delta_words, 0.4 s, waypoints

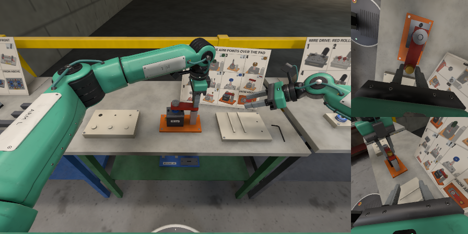R 302 393 469, -74 58 35, 43 0 90, 52. L 84 407 481, 0 100 0, -7 0 100, 30. Base. Head 0 46. Camera 1374, 0 72 69, 100 0 0

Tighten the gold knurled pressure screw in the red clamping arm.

R right 0 L right 0 cw 3 close 30 B500500500
